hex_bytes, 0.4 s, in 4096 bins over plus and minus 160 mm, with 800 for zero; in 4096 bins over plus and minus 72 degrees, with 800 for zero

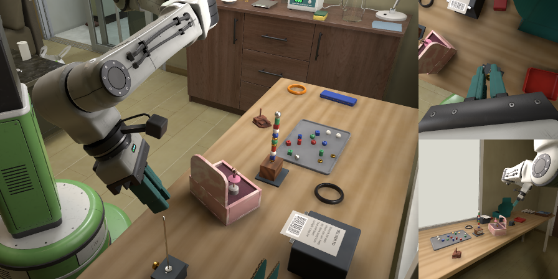R -83 428 449, 49 87 -1, -1 0 -100, 13. Base. Camera 1413, 0 56 83, 100 0 0

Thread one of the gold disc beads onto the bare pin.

82880485F800800800E61800800800
